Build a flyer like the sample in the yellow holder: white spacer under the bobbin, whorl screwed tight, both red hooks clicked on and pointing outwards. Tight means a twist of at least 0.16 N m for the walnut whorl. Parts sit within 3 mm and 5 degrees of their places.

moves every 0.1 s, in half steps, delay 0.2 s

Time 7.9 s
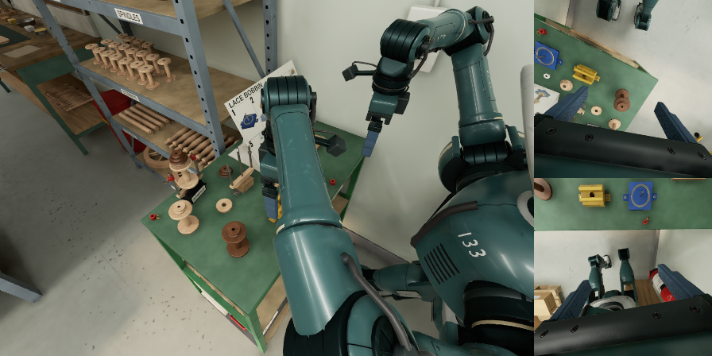C548 R560597366500600499542501591110e618556411 L505602328500600500458500409110e514561255

hold
B500502496
B501508487
B502517476
B502524465
B503529458
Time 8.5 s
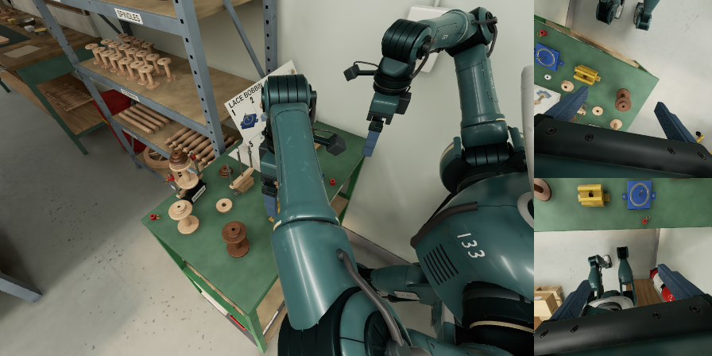C548 R560597366500600499544501590110e619556410 L505602329500600500455500411110e513561255

B503531454
B504531454
B503528458
B503523466
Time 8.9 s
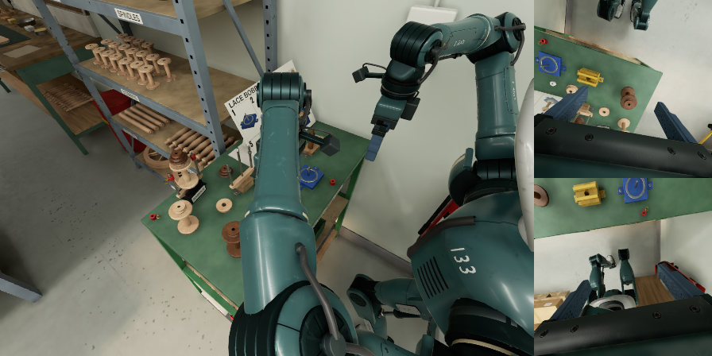C548 R563597361500600499555501584110e626556399 L503602332500600500444500417110e503561257

B502515477
B501507489
B501502493
B502501486
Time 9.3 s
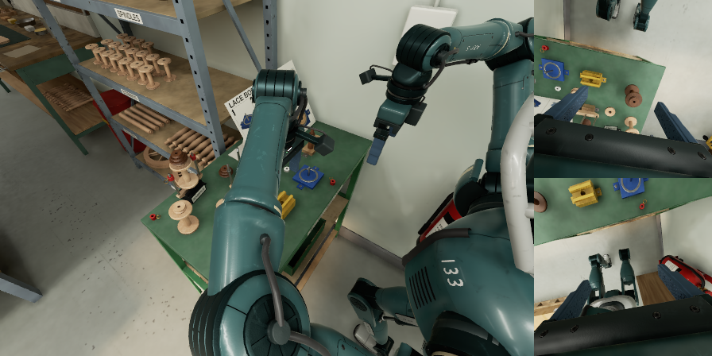C548 R564597358500600500562501578110e631556388 L502602334500600500437500422110e494561261

B505503473
B508505461
B510507450
B512508441
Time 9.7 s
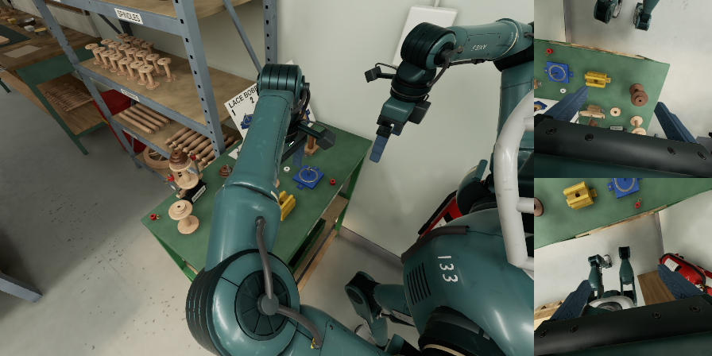C548 R567597360499600500566501575110e635556387 L504602340500600500433500426110e492561265

B513509433
B515509427
B515510424
B516510423
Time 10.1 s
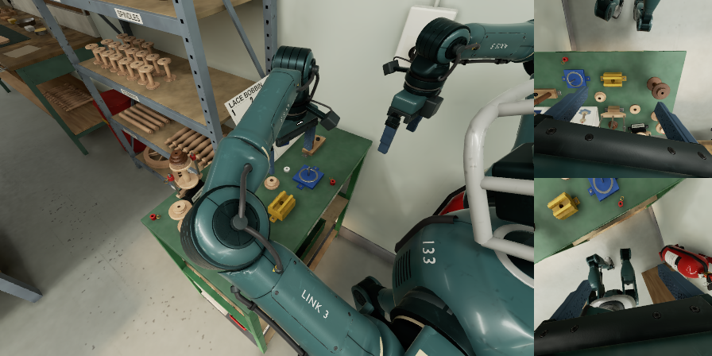C548 R577597365499600500579501561110e647556380 L511602357500600500420500439110e486561284

B515510423
B515509425
B514508430
B513508437
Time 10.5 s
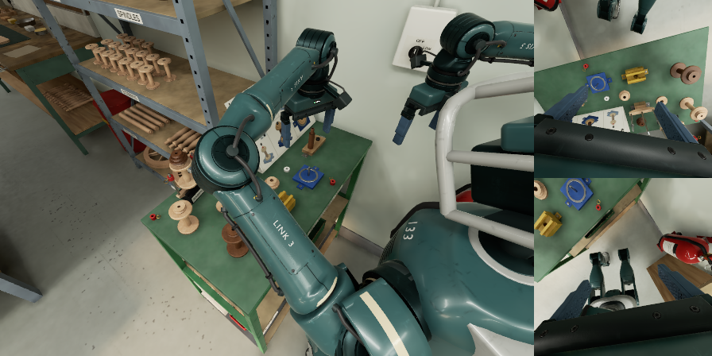C548 R590597369499600500591501541110e662556367 L524603376500600500409500459110e483561311

B511507445
B509506455
B506504466
B504503479
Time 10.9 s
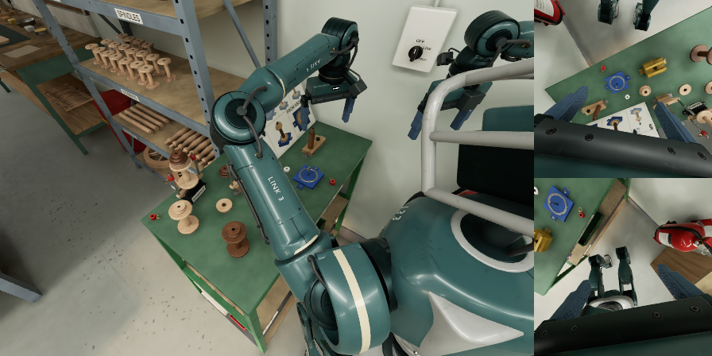C548 R601597370499600500597501524110e672556354 L537603389500600500403500477110e485561334

B502501491
hold
hold
hold
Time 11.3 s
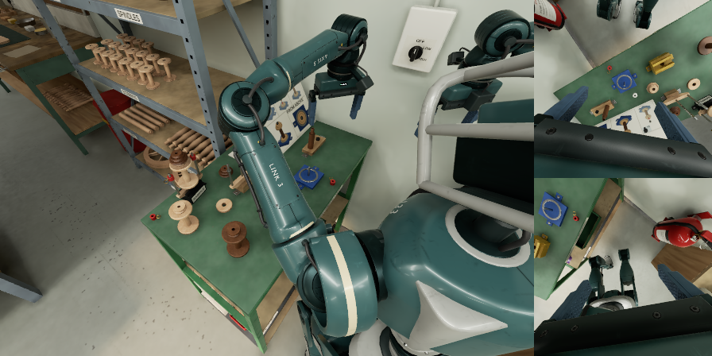C548 R604597370499600500598501519110e675556349 L542602392500600500402500482110e487561342

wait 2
E507500
E529502
E562504
E594507
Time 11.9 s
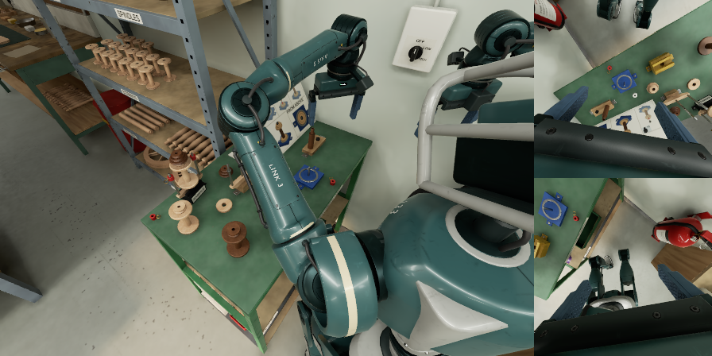C548 R604597370499600500598501519110e675556349 L542602392500600500402500482110e487561342

E614508
E615508
E598507
E565504
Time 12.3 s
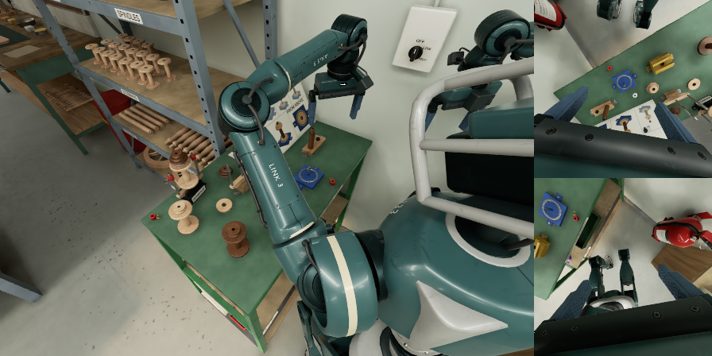C548 R604597370499600500598501519110e675556349 L542602392500600500402500482110e487561342

hold
hold
hold
hold
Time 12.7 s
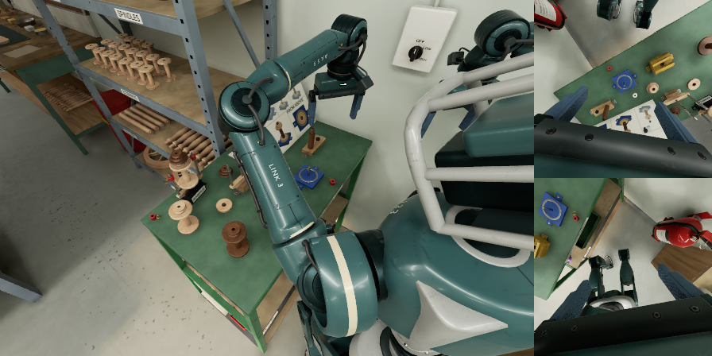C548 R604597370499600500598501519110e675556349 L541602392500600500402500482110e487561342

hold
hold
L485504502500496500460
L465510503500490500460
L435518507500480500460
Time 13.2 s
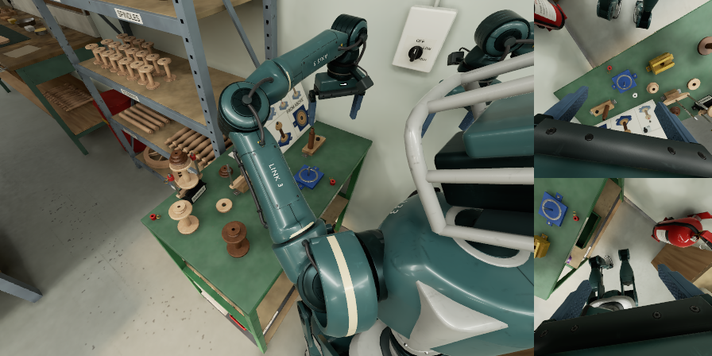C548 R604597370499600500598501519110e675556349 L541603392500600500402500482110e487561342

L411524509500472500460
L396528512500468500460e442518469
L390530512500468500460e443520468
L390530512500468500464e446524468
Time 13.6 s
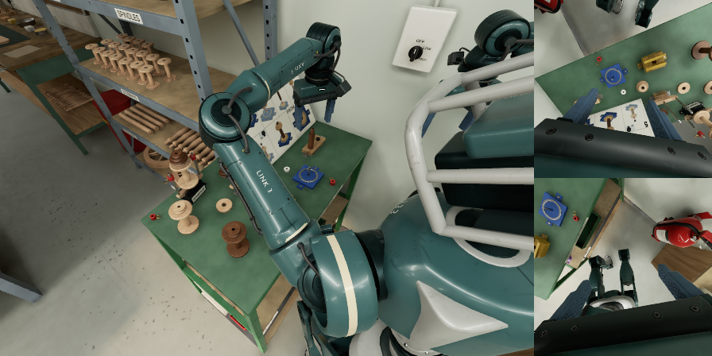C548 R604597370499600500598501519110e675556349 L526607394500600500406500466075e479564339

L390530512500468500500e452526470
L389530513500466500500e459524471
L387530512500466500500
L392530510500468500500
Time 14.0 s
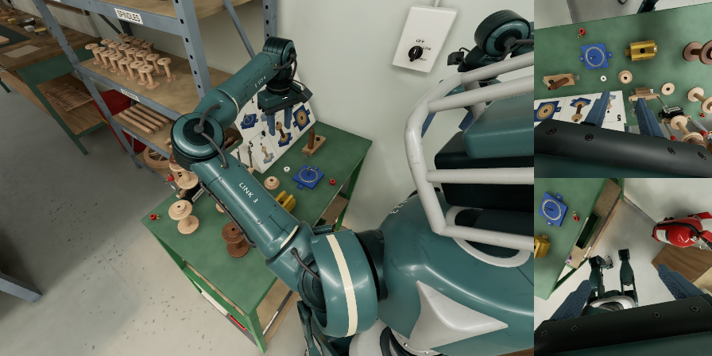C548 R604597370499600500598501519110e675556349 L502613396501600500417500444039e467569332

L394530510500468503500
L407530511500472503500
L428528508500478500500
L458526505500488500500
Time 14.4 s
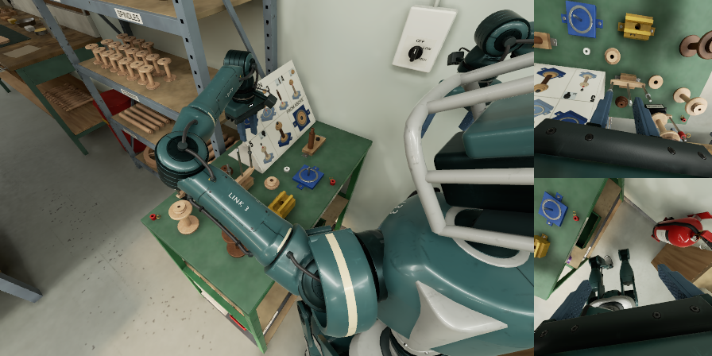C548 R604597370499600500598501519110e675556349 L479620399500600500433500426035e460574327

L482524502500494500500
L496514502
hold
hold
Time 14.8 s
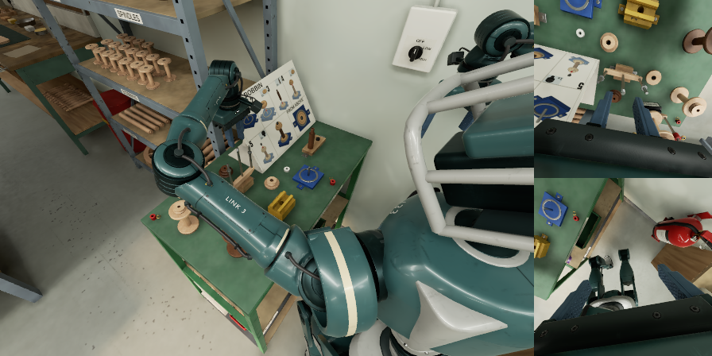C548 R604597370499600500598501519110e675556349 L471625399501600500440500420035e458578326

L500512500
L499526501499502501500e500502500
L499538501
L500544503
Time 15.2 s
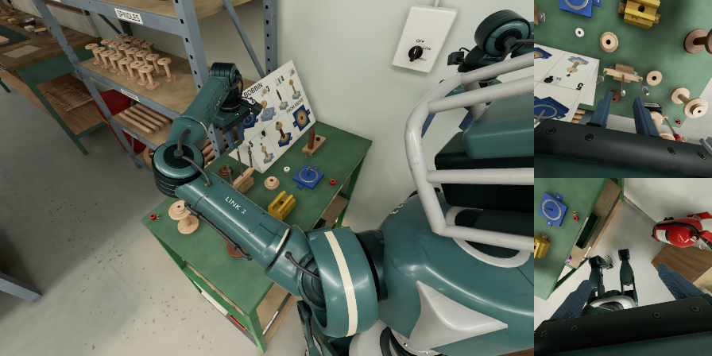C548 R604597370499600500598501519110e675556349 L471627399500600500439500420035e457579326

L499546501
L500540500
L500530500
L500520500
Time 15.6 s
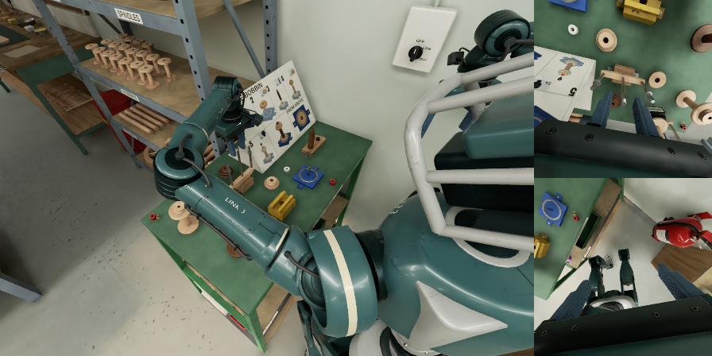C548 R604597370499600500598501519110e675556349 L471636400500600499439499421035e457581327

L500510500
hold
hold
L500500500500500500466
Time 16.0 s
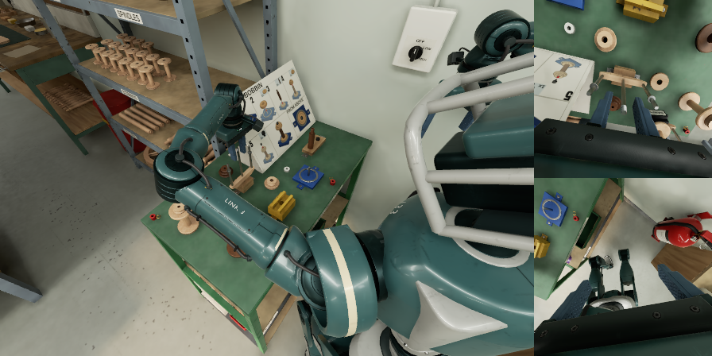C548 R604597370499600500598501519110e675556349 L471640400500600499439499421035e456583327

hold
hold
hold
hold
hold
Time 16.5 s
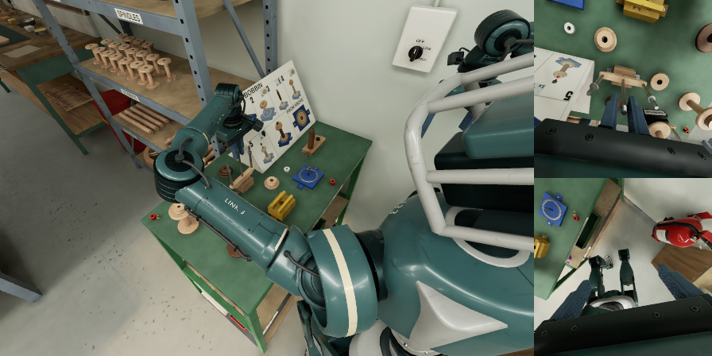C548 R604597370499600500598501519110e675556349 L471640400500600499439499421011e456583327

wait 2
L500484500
L500466500
L503446500
L507438495
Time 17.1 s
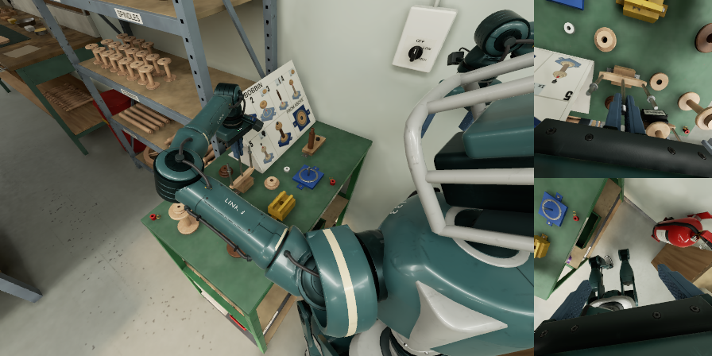C548 R604597370499600500598501519110e675556349 L471639400500600499439499421007e456583327

L530444476e500472482
L555460453e493474469
L577474435e488482462
L586486427e488488465
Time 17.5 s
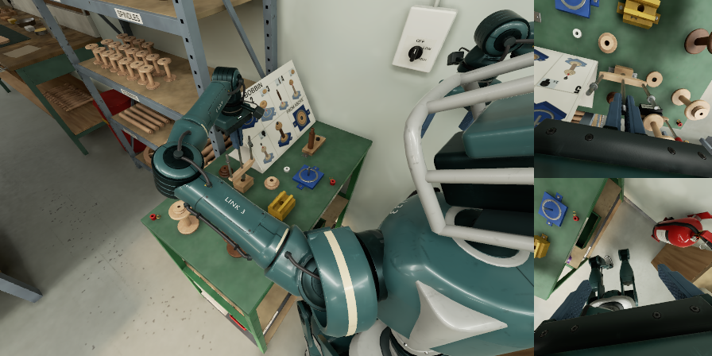C548 R604597370499600500598501519110e675556349 L473628398500600499439499421007e457578325

L591490425e491488471
L589492427501498499500e496486478
L580494435e499486486
L564498447e501490493
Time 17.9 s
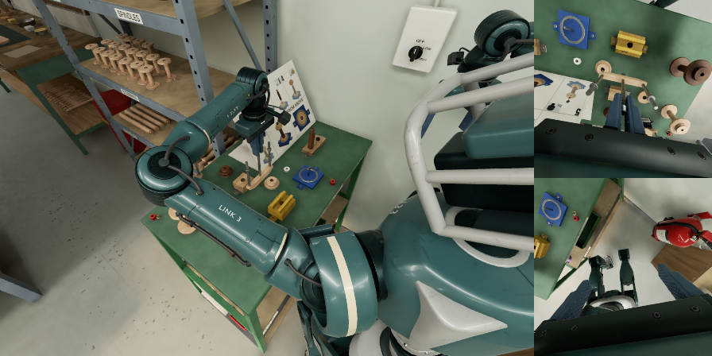C548 R604597370499600500598501519110e675556349 L491624383500600500439500421007e455575318

L541508467e501496499
L519516485499500499500e501502501
L507512495
hold
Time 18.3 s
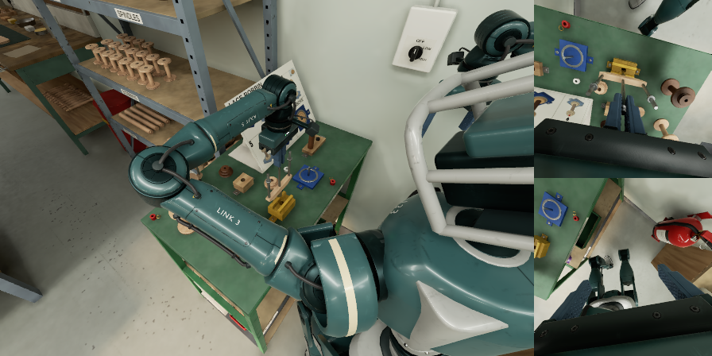C548 R604597370499600500598501519110e675556349 L505624372500600501439500420007e455573316

L500500500
L500500500
L500502500
L501508501
